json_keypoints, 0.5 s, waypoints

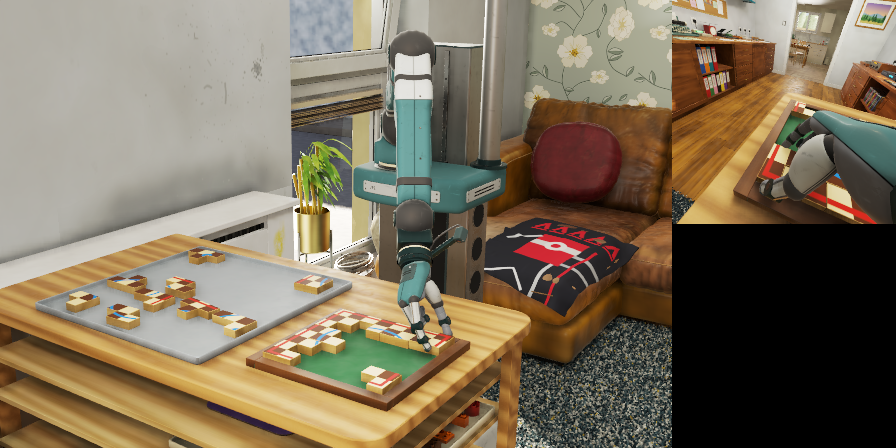R 591 391 30, 1 52 -86, 100 -2 0, 36, tips 16 11 125, 15 82 125, 7 44 65. Base. Camera 1786 1024 610, -79 -56 -27, -58 82 0
{"arm": {"points": [589.9, 329.1, 133.0, 563.2, 391.6, 30.1, 619.5, 390.6, 30.4], "thumb": [15.7, 11.5, 124.6], "index": [14.7, 81.7, 125.5], "middle": [6.5, 44.0, 65.2]}, "base": [0.0, 0.0, 0.000]}

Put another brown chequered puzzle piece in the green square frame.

{"arm": {"points": [589.7, 329.4, 133.9, 562.2, 391.8, 30.9, 620.5, 390.7, 31.2], "thumb": [15.6, 9.4, 124.6], "index": [14.8, 83.9, 125.5], "middle": [6.5, 44.0, 65.1]}}
